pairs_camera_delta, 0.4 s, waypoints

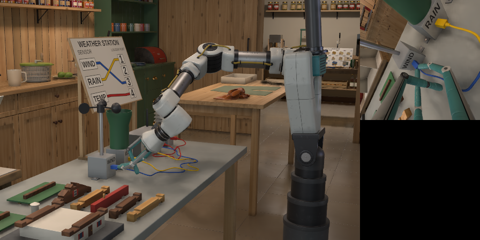R -213 170 1852, -71 58 40, 60 80 -10, 34, tips 0 53 154, 7 -4 197, -8 -4 198. Base. Camera 1305, 1 -98 -18

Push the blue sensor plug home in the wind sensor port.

position x=-3 y=-2 z=+1 rotation rx=+0.2 ry=+0.1 rz=+0.5 grip=+6 thumb thumb_x=+0 thumb_y=+0 thumb_z=+0 index index_x=-13 index_y=+16 index_z=+0 middle middle_x=+18 middle_y=+14 middle_z=-1 | base forward=+0 left=+0 turn_left=+0.0
